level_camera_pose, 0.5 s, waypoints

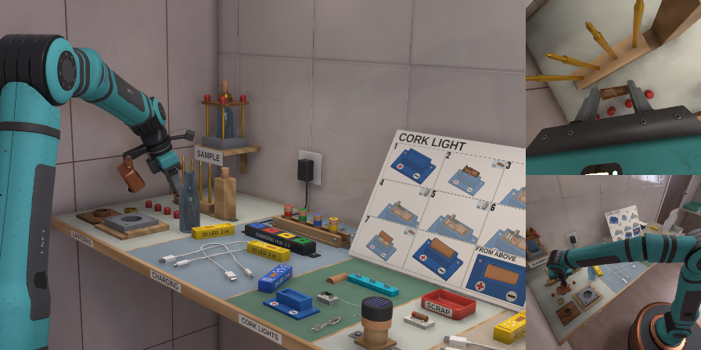R -221 432 1755, 32 91 26, 43 11 -90, 49. Camera 491, 0 22 98, 100 -1 0
R445608689532591526543511410049

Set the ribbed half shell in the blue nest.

R447588671532591526468536412046
